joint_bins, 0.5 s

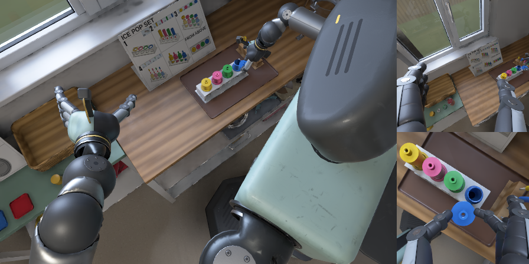R joints -21 48 18 103 -70 -32 151, 405 -470 925, 32 8 -94, 26 -96 1, 37, tips 0 -28 144, 23 85 142, 0 27 146, -23 83 143. L joints 78 66 -42 144 -67 -12 -160, 497 121 1407, 70 -56 -45, -70 -65 -28, 126, tips 0 76 145, 23 -74 147, 0 -74 147, -23 -74 147. Torso joints 917. Base. Camera 131 212 1902, 25 -28 -93, -83 -56 -6

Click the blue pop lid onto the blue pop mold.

126 127 128 126 132 129 119 46 128 128 128 128 124 130 128 128 128 128 124 129 128 128 128 129 128 128 129 255 128 128 128 128 128 128 128 128 128 128 128 128 128 128 128 128
